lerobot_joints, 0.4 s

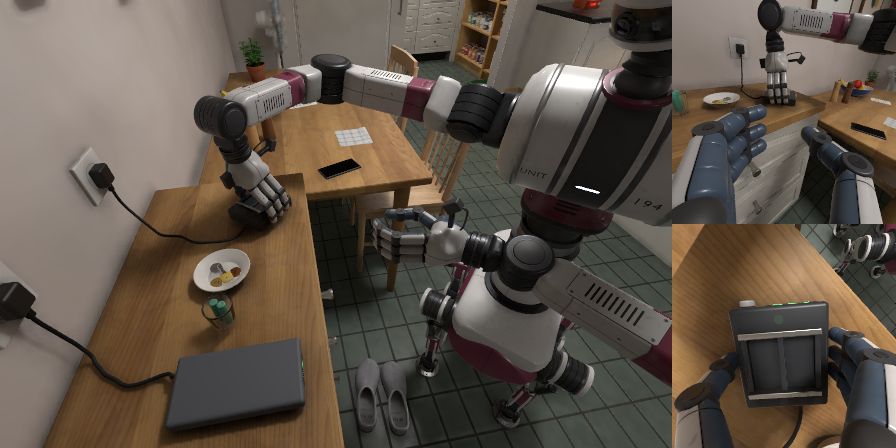R joints 154 81 46 87 -84 -103 -89, 469 -594 29, -17 -1 -99, -3 100 0, 102, tips 0 -61 145, 23 58 147, 0 58 147, -23 58 147. L joints 91 10 88 114 1 20 -17, 429 -276 89, 9 -99 -7, -100 -9 0, 39, tips 0 29 145, 23 -28 146, 0 -28 146, -23 -28 147. Torso joints 122. Camera 840 -78 502, -58 -46 -67, -58 81 -4
{"right_j1.pos": 154.3, "right_j2.pos": 81.5, "right_j3.pos": 45.9, "right_j4.pos": 86.7, "right_j5.pos": -83.9, "right_j6.pos": -102.9, "right_j7.pos": -89.1, "right_grip.pos": 81, "right_thumb_x.pos": 0.0, "right_thumb_y.pos": -61.5, "right_thumb_z.pos": 144.9, "right_index_x.pos": 23.0, "right_index_y.pos": 57.6, "right_index_z.pos": 146.8, "right_middle_x.pos": 0.0, "right_middle_y.pos": 57.8, "right_middle_z.pos": 146.8, "right_ring_x.pos": -23.0, "right_ring_y.pos": 57.6, "right_ring_z.pos": 146.7, "left_j1.pos": 91.3, "left_j2.pos": 9.8, "left_j3.pos": 87.8, "left_j4.pos": 113.8, "left_j5.pos": 0.9, "left_j6.pos": 20.0, "left_j7.pos": -17.0, "left_grip.pos": 31, "left_thumb_x.pos": 0.0, "left_thumb_y.pos": 29.0, "left_thumb_z.pos": 144.9, "left_index_x.pos": 23.0, "left_index_y.pos": -27.9, "left_index_z.pos": 146.5, "left_middle_x.pos": 0.0, "left_middle_y.pos": -27.9, "left_middle_z.pos": 146.5, "left_ring_x.pos": -23.0, "left_ring_y.pos": -27.6, "left_ring_z.pos": 146.7, "t1.pos": 121.8}

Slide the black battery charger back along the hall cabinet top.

{"right_j1.pos": 154.4, "right_j2.pos": 81.5, "right_j3.pos": 46.0, "right_j4.pos": 86.7, "right_j5.pos": -84.0, "right_j6.pos": -102.9, "right_j7.pos": -89.1, "right_grip.pos": 95, "right_thumb_x.pos": 0.0, "right_thumb_y.pos": -70.3, "right_thumb_z.pos": 144.9, "right_index_x.pos": 23.0, "right_index_y.pos": 67.6, "right_index_z.pos": 146.8, "right_middle_x.pos": 0.0, "right_middle_y.pos": 67.8, "right_middle_z.pos": 146.8, "right_ring_x.pos": -23.0, "right_ring_y.pos": 67.6, "right_ring_z.pos": 146.7, "left_j1.pos": 91.3, "left_j2.pos": 9.8, "left_j3.pos": 87.8, "left_j4.pos": 113.8, "left_j5.pos": 0.8, "left_j6.pos": 20.0, "left_j7.pos": -17.0, "left_grip.pos": 32, "left_thumb_x.pos": 0.0, "left_thumb_y.pos": 29.7, "left_thumb_z.pos": 144.8, "left_index_x.pos": 23.0, "left_index_y.pos": -28.3, "left_index_z.pos": 146.4, "left_middle_x.pos": 0.0, "left_middle_y.pos": -28.4, "left_middle_z.pos": 146.4, "left_ring_x.pos": -23.0, "left_ring_y.pos": -27.6, "left_ring_z.pos": 146.5, "t1.pos": 121.8}
